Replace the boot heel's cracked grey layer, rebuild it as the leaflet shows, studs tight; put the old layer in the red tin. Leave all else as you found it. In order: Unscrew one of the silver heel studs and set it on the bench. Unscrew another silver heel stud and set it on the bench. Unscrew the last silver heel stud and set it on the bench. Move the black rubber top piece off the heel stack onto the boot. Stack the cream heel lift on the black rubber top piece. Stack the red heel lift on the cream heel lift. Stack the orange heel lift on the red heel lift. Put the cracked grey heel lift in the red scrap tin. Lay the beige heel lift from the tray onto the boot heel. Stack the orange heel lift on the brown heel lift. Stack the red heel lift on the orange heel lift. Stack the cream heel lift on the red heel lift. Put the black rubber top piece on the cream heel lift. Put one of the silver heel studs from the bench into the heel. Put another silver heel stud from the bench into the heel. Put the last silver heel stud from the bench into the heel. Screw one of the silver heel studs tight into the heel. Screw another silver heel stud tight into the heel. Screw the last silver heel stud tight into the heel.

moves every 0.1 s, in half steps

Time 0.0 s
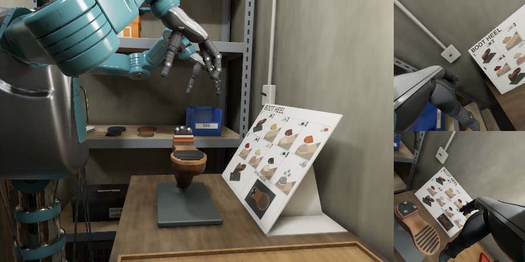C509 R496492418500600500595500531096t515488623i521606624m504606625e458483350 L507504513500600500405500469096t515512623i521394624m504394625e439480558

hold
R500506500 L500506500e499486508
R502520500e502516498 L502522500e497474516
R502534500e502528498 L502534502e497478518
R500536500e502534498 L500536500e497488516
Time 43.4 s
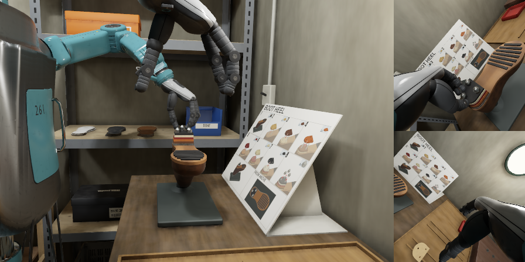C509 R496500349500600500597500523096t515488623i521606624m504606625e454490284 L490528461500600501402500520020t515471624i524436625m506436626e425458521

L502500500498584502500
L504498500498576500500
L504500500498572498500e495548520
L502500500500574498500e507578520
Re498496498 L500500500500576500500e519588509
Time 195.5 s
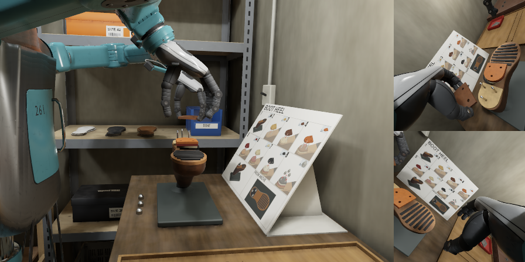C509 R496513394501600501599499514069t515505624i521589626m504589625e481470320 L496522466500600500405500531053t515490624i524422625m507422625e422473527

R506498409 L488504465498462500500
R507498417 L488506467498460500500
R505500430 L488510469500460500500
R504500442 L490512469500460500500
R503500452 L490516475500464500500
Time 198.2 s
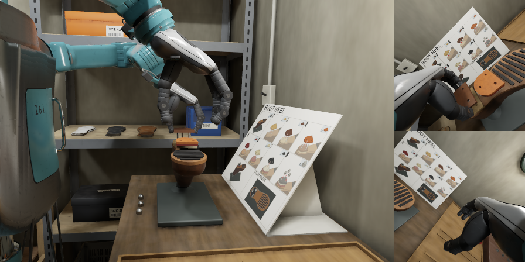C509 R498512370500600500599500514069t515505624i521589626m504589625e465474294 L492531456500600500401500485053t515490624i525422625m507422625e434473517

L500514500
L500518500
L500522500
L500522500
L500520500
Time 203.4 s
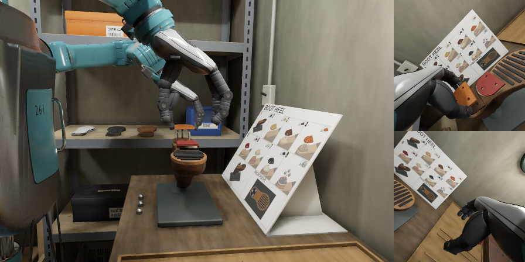C509 R498512370500600500599500514069t515505624i521589626m504589625e465474294 L492528456500600500401500487052t515488624i524421626m507421625e434471518

L500506502
L500506502
L500506500
L500508500
L500508500
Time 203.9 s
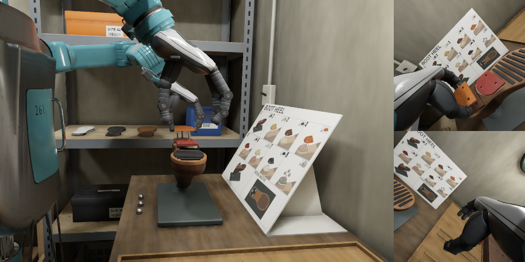C509 R498512370500600500599500514069t515505624i521589626m504589625e465474294 L492530456500600500401500486052t515488624i524421626m507421625e434472518

L500508500500502500500
L500508500
hold
hold
L500502500
L500496500
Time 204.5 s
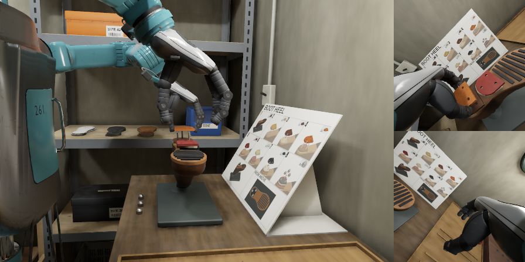C509 R498512370500600500599500514069t515505624i521589626m504589625e465474294 L492529456500600500401500487051t515488624i524421626m507421625e433472518

L500496498
hold
L500500498
L500504498
L500508500
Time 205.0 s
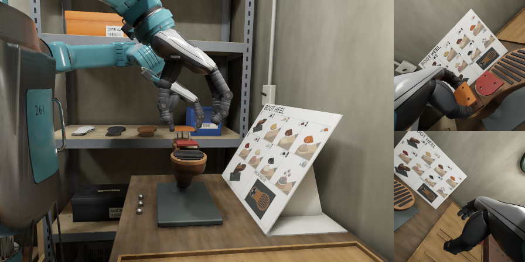C509 R498512370500600500599500514069t515505624i521589626m504589625e465474294 L492529456500600500401500487052t515488624i524421626m507421625e434472518

L500510500
hold
hold
L500504500
L500498500
L500494500
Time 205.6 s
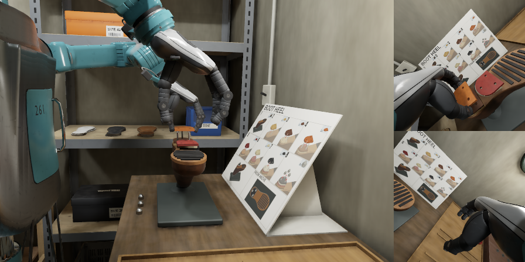C509 R498512370500600500599500514069t515505624i521589626m504589625e465474294 L492529456500600500401500487052t515488624i524421626m507421625e434472518

L500492500
hold
hold
hold
L500498504
L500500506500498500500
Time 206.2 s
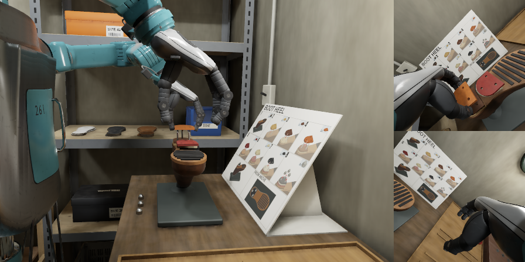C509 R498512370500600500599500514069t515505624i521589626m504589625e465474294 L492528456500600500401500487052t515488624i524421626m507421625e433472518

L500502504
L502506502
L502506500
L500506500
L498508500
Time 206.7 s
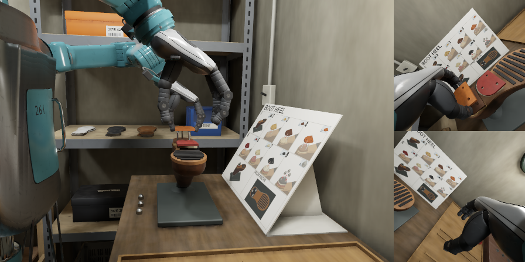C509 R498512370500600500599500514069t515505624i521589626m504589625e465474294 L492529457500600500401500486052t515488624i524421626m507421625e433473518

L500508500
L500508500
hold
hold
L498500500
L498494500
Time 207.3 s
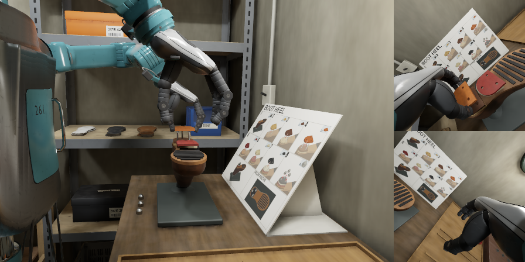C509 R498512370500600500599500514069t515505624i521589626m504589625e465474294 L492529457500600500401500486052t515488624i524421626m507421625e433473518

L496496500t500489499
L496496500
L496502500
L498506500
L500508500
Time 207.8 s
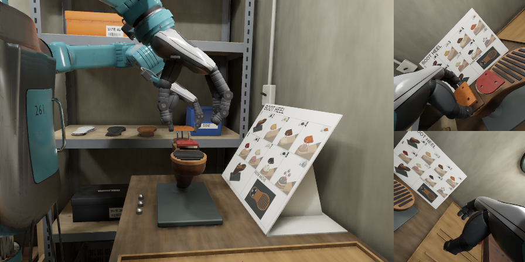C509 R498512370500600500599500514069t515505624i521589626m504589625e465474294 L491529457500600500401500486052t515488624i524421626m507421625e433473519

L500508500
hold
hold
L500502500
L500498500
L500494500e500492498
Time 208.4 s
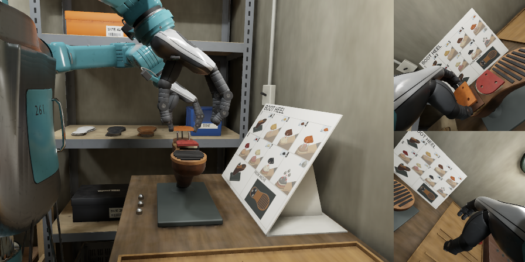C509 R498512370500600500599500514069t515505624i521589626m504589625e465474294 L491529457500600500401500486052t515488624i524421626m507421625e433473519

L500490500e498490500
Le498490500
hold
hold
hold
L500500496
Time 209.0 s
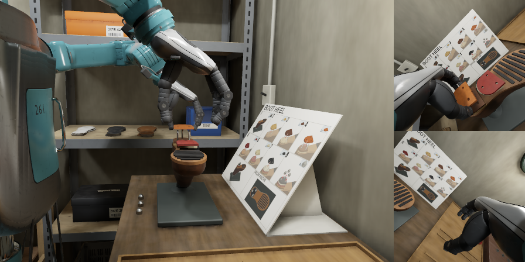C509 R498512370500600500599500514069t515505624i521589626m504589625e465474294 L491528457500600500401500487052t515488624i524421626m507421625e433471519

L500502494
L500504496
L500506498
L500506500
L500506500
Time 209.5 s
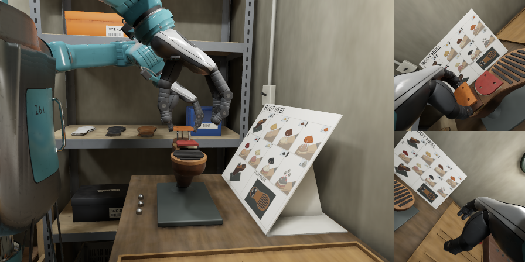C509 R498512370500600500599500514069t515505624i521589626m504589625e465474294 L491529456500600500401500487052t515488624i524421626m507421625e434472518

L500508500
L500508500
hold
L500502500
hold
hold
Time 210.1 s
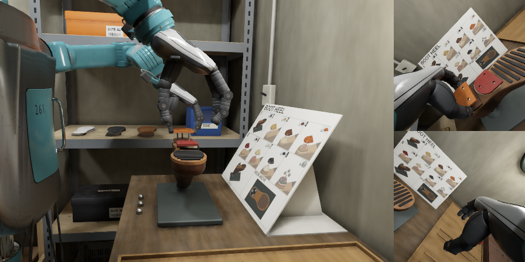C509 R498512370500600500599500514069t515505624i521589626m504589625e465474294 L491531456500600500401500487052t515488624i524421626m507421625e434473518

L500504500
L500508500
L500516500
L500520500
L500522500
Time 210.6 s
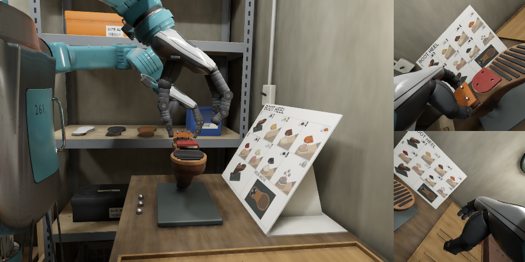C509 R498512370500600500599500514069t515505624i521589626m504589625e465474294 L491534456500600500401500486052t515488624i524421626m507421625e434474518

L500520500t501491499i500504499m499504499
L500514500t500497500i500501500m500501500
L500508500t500501500i500499500m500499500
L500506500t500501500i500499500m500499500
Lt500502500i500498500m500498500
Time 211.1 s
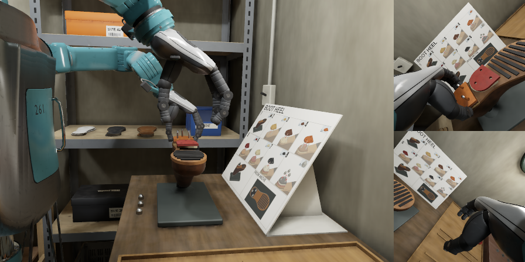C509 R498512370500600500599500514069t515505624i521589626m504589625e465474294 L491537456500600500401500487055t515490624i524419625m506420625e435476518

Lt500502500i500498500m500498500
Lt500505500i500494500m500493500
Lt500505500i500494500
L500500500t500503500
hold
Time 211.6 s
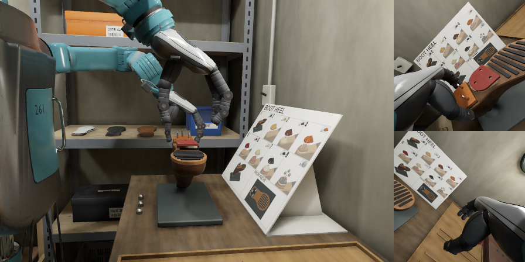C509 R498512370500600500599500514069t515505624i521589626m504589625e465474294 L491537456500600500401500487067t515495624i524413626m506413625e435476518

L502500494t501499500
L501498488
L505498478500498500500
L508498467
L509498455500496500500
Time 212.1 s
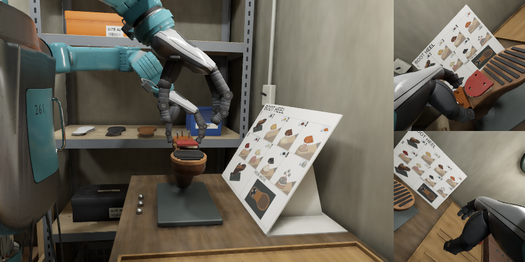C509 R498512370500600500599500514069t515505624i521589626m504589625e465474294 L492537451500600500401500486066t515494624i524413626m506413625e438476514

L511498449e537490454
L511498451500496500500e533492458
L508500461t500497500i500502500m500503500
L504502474t500495500i500505500m500505500
L503500484t500495500m500505500
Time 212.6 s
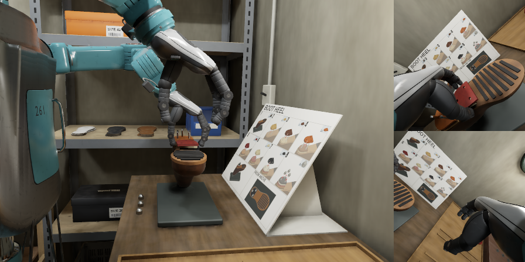C509 R498512370500600500599500514069t515505624i521589626m504589625e465475294 L495537440500600500401500483062t515492624i524415625m506415625e446476505

L501500492t500495500i500505500m500505500
Lt500496500i500505500m500505500
Lt500496500i500505500m500505500
Lt500501500i500501500m500499500
Lt500496500i499501500m500501500
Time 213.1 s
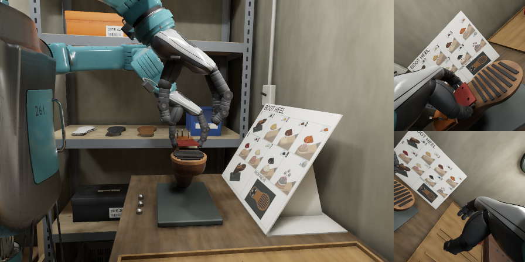C509 R498512370500600500599500514069t515505624i521589626m504589625e465475294 L495537439500600500401500483054t515489624i524420626m506420626e446476504

Lt500492499i499503499m500503499
Lt500488499i499505499m500505499
L500494500t501490499
L500488500t501489499i500506500m500506499
L500478500
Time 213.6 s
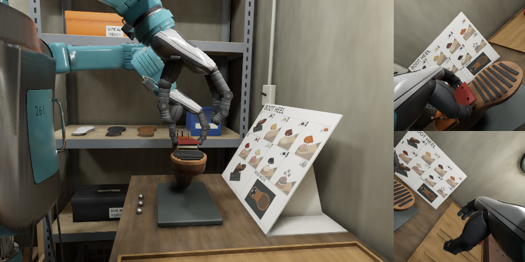C509 R498512370500600500599500514069t515505624i521589626m504589625e465475294 L495535439500600500401500483050t515486624i524420625m506421625e446475504

L500470502
L500464504
L499464510
L494472530500502500500
L491482549e467490542
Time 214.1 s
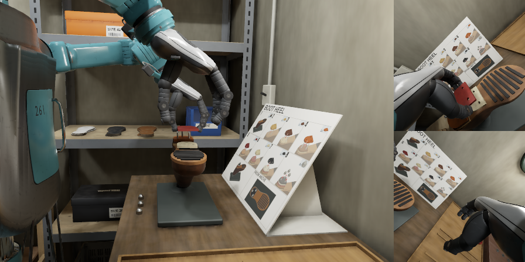C509 R498512370500600500599500514069t515505624i521589626m504589625e465475294 L494527442500600500401500483050t515486624i524421625m507421625e443471507

L488492557500504500500e459492549
L489498553
L491502543500502500500
L494508530500502500500
L497508518
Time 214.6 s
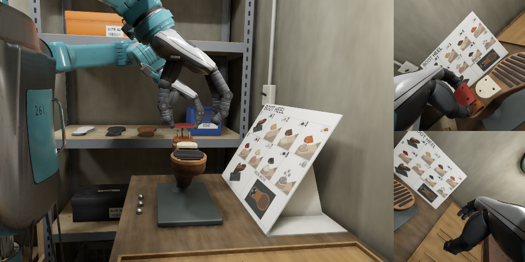C509 R498512370500600500599500514069t515505624i521589626m504589625e465475294 L492527455500600500401500486050t515486624i524421625m507421625e434472517

L499508508
hold
hold
hold
L500502500500502500500
L500504500
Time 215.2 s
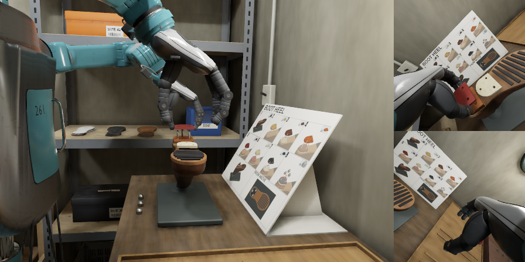C509 R498512370500600500599500514069t515505624i521589626m504589625e465475294 L492528456500600500401500487050t515486624i524421625m507421625e434472518

L500506500500502500500
L500506500
L500506500
L500508500
L500508500
